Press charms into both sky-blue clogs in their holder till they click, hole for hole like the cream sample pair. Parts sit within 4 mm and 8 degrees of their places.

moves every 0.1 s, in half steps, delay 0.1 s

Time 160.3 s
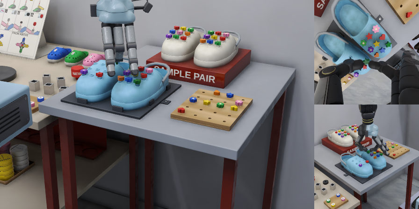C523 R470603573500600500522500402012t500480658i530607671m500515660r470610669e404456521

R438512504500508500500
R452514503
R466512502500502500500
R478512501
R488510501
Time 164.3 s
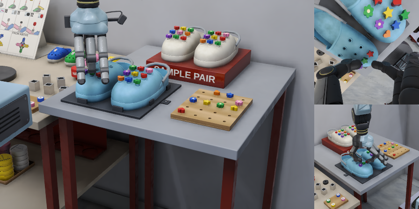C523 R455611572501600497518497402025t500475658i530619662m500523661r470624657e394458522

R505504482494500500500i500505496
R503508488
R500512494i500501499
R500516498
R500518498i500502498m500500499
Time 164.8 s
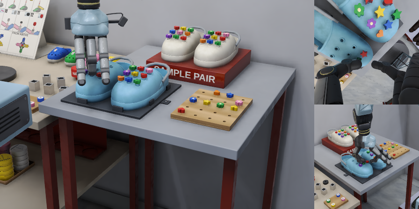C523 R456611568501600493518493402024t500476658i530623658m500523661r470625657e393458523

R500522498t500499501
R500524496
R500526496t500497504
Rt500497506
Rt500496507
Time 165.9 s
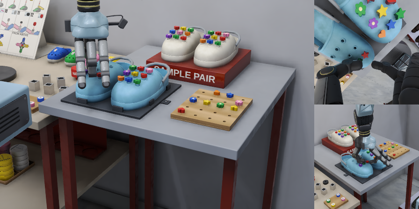C523 R456613569501600496518495402022t500477655i530623659m500523660r470625657e394458523

R506462498t500493507
R526452502498496498500t500498501
R556450503498486500500t500503495
R588462503500470500500t500505494
R614482505502458500500
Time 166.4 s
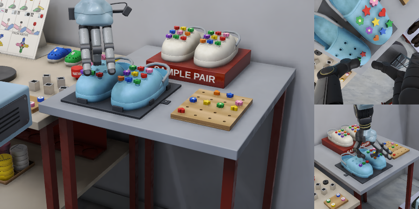C523 R461603568502600494522494403028t500472662i530623659m500523660r470625657e395455519

R624498505502450500500
R624510505502446502500
R620516505502444502500
R618522503504442502500
R616524505504442500500
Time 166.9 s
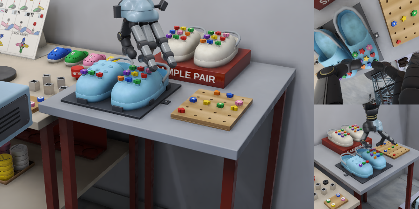C523 R491603569502600495561495421024t500475658i530623659m500523660r470625657e417458522

R618528505504442500500e598534510
R620528505502442502500
R622532505502440502500
R626536505502440502500
R622538505504446502500
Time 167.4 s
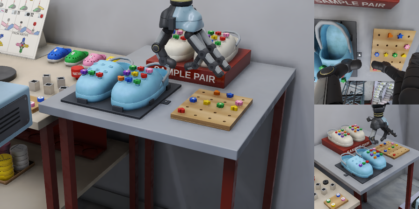C523 R521609571501600498592498461024t500475658i530623659m500523660r470625657e443467524

R612536505502454500500
R594534504502466500500
R576532504502476500500
R558528503502484500500
R544524503502490498500
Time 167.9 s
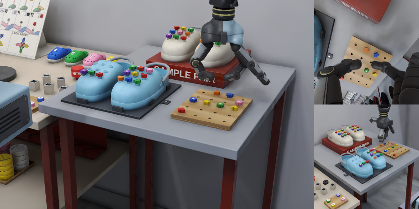C523 R547618572500600499600500497024t500475658i530623659m500523660r470625657e466481524

R528522504
R516520501
R508516500
R502510500
R500506500500500500500
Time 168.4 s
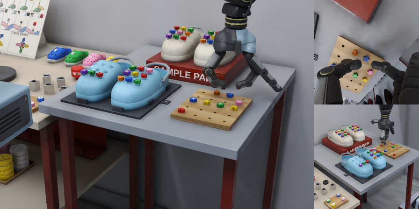C523 R554623572500600500600500501024t500475658i530623659m500523660r470625657e472487524

hold
hold
hold
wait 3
R500506500
R502510498
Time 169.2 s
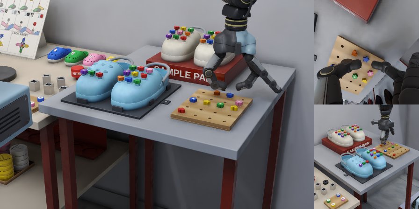C523 R554624572500600500600500501024t500475658i530623659m500523660r470625657e473488525

R502516498
R500514500
R498512500
R500508500
hold
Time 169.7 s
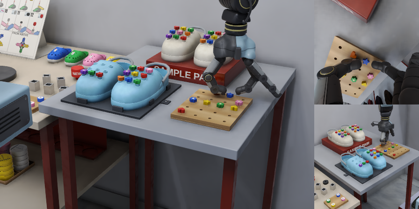C523 R554628572500600500600500501024t500475658i530623659m500523660r470625657e474489525

R500502500
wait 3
R500500500i500502498m500499500
Rt500504499m500495500
hold
Rt500504500m500495500
Rt500504500m500495500
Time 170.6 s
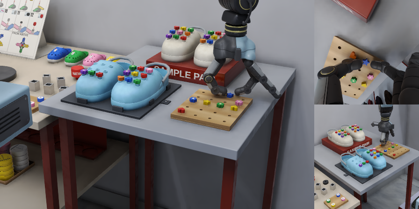C523 R554628572500600500600500501018t500477658i530622659m500519660r470625657e474490525

Rm500495500
Rt500504500m500495500
Rt500500499m500499499
Rt500501498i500499500m500497498r500497502
Ri500496503r500494505
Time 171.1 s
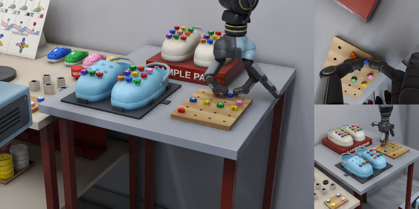C523 R554628572500600500600500501012t500480659i530622659m500515661r470625657e474490525

Rt500503498i500495504m500496498r500493506
Rt500503499i500498502r500492506
Rr500492506
Ri500501499
Rr500494504
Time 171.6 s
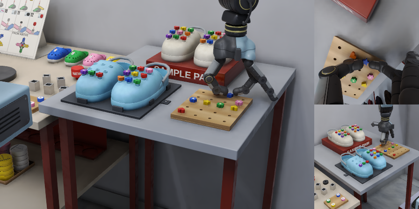C523 R554628572500600500600500501012t500480658i530614666m500515660r470614666e474490525

Ri500499501
Ri500502498r500503498
Rr500503498
Ri500501499r500503498
Ri500503497r500503498
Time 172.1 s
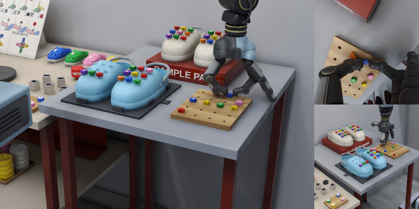C523 R554628572500600500600500501012t500480658i530615665m500515660r470612667e474490525

Ri500503497r500503498
Ri500503497r500503498
Ri500503497r500503497
hold
hold
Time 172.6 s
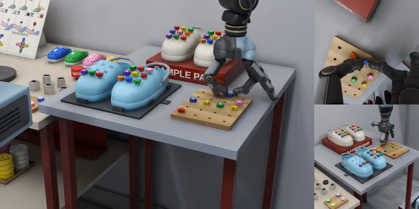C523 R554628572500600500600500501012t500480658i530619661m500515660r470616664e474490525

hold
R500498500
R500494500
R500486500
R498480500
R490470501
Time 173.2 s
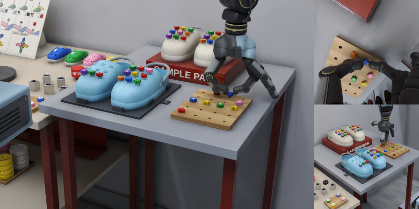C523 R554627572500600500600500501012t500480658i530620660m500515660r470617663e474489525

R476462503
R448456507500496500500
R421454509500492500500
R395454514500488500500
R379452515500484500500
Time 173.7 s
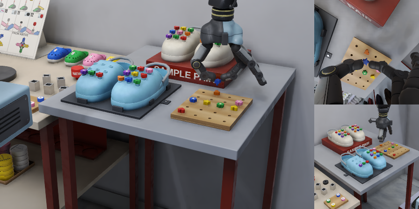C523 R542617574500600500600500505012t500480658i530620660m500515660r470617663e466480523

R371454516498480500500
R369458516498480502500
R369462516498480502500
R369464516500478502500
R367464516500478502500
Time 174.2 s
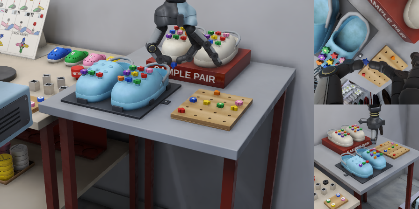C523 R510606577501600500598499521012t500480658i530620660m500515660r470617663e446463519

R367468518498478502500
R367472518498480502500
R367476516498480502500
R371482514500482502500
R381490515500484500500e439480488
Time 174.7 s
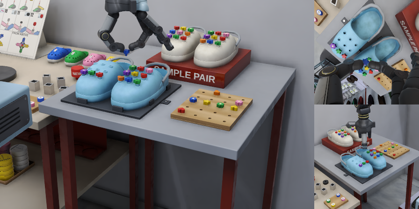C523 R477599581500600500592500539012t500480658i530620660m500515660r470617663e428452513

R399502514500488500500
R417512511498492502500
R442524507500494502500
R462530506
R480530503
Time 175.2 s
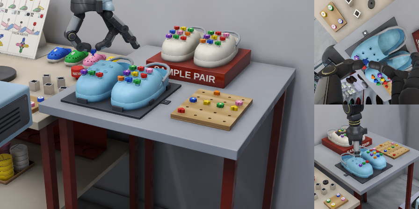C523 R455601584500600500588500547012t500480658i530620660m500515660r470617663e417449512

R492524502
R500518498
R500512498
hold
hold
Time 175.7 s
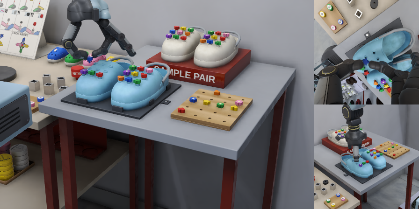C523 R453606584500600500588500547012t500480658i530620660m500515660r470617663e417452515

hold
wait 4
R500504500
R502510498498498500500
R502514498
R502512498
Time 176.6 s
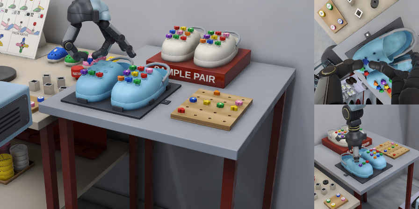C523 R453607584500600500588500547012t500480658i530620660m500515660r470617663e417452515

R500510498
R500510498
R500510500
R500508500
R500508500
